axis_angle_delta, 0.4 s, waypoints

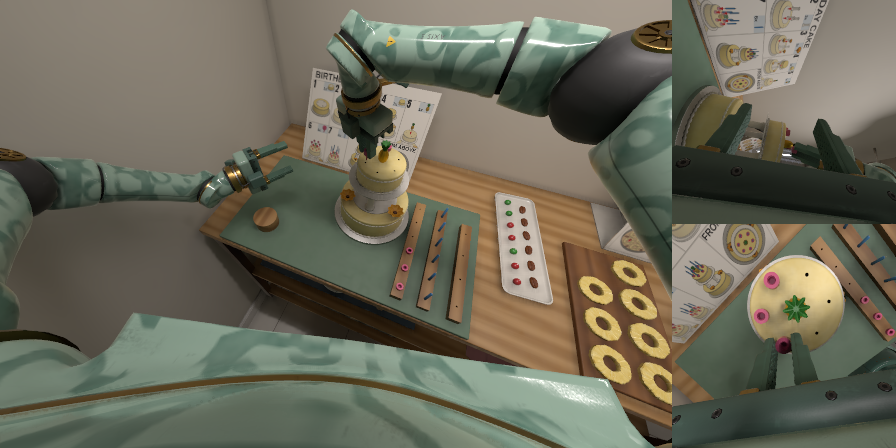R 540 -10 271, 18 -18 -97, -71 -70 0, 17. L 569 206 195, 63 -78 1, 0 1 100, 72. Base. Camera 112 9 614, 53 7 -84, 12 -99 0

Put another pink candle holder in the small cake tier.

right position: 0.1 0.0 -2.4; gripper: 1.4
left position: 0.0 0.0 0.0
base: 0.0 0.0 0.0
